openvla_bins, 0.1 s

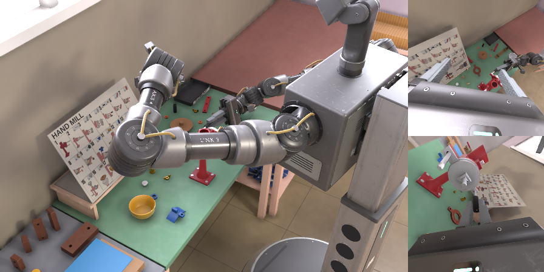R 26 -48 1707, -77 48 -42, -22 -82 -53, 14. L -136 -159 1397, -13 1 99, 99 -10 13, 110. Base. Camera 1908, 0 -76 -65

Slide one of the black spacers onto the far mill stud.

125 131 125 128 128 128 0 128 128 128 128 128 128 255 128 128 128
